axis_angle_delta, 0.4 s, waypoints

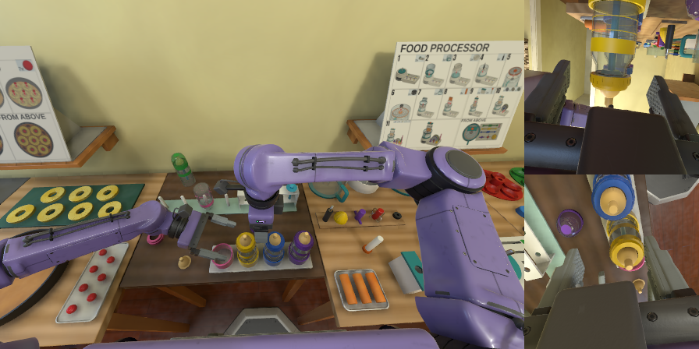R 341 -10 220, 0 0 -100, -100 8 0, 67. L 337 93 136, -16 -91 -39, 97 -21 9, 85. Base. Camera 129 -2 641, 68 -2 -74, -4 -100 0

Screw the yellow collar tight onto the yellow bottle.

right position: -1.2 4.7 -2.1; rotation: 0.04 0.00 1.00 10.6
left position: -0.8 -5.1 -3.8; rotation: -0.85 0.50 0.16 16.0
base: 0.0 0.0 0.0
